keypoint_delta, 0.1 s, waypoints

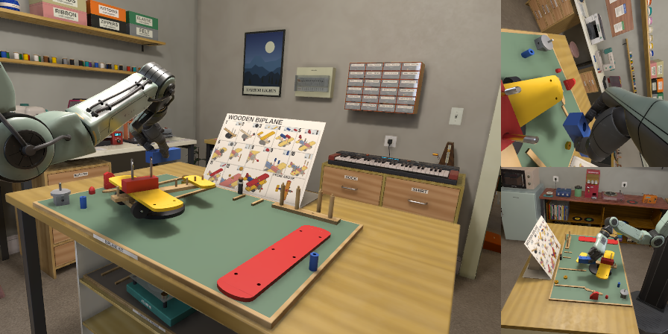R -263 176 928, 31 82 49, -84 -1 54, 12, tips 20 35 148, 20 79 150, 8 54 76, -14 51 67. Base. Camera 332, 1 22 98, 100 -5 0

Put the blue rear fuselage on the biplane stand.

R523500465502500495526500485t504531488i505471489m500500500r500500500
